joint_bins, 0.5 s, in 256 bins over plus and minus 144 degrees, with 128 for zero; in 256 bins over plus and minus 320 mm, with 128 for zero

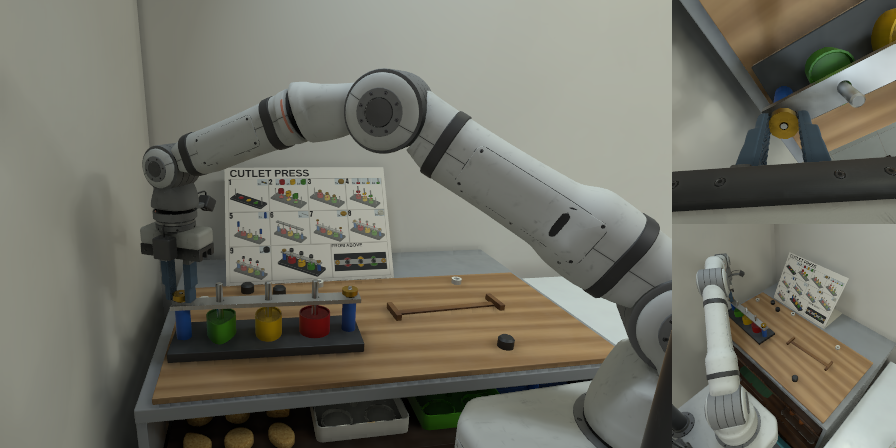R joints -53 54 57 0 68 82, 480 567 118, 0 1 -100, -49 -87 0, 27. Torso joints 511. Base. Camera -292 488 469, 93 -24 -29, -24 -97 3

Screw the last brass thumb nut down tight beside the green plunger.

128 128 127 128 129 128 98 128 128 128 128
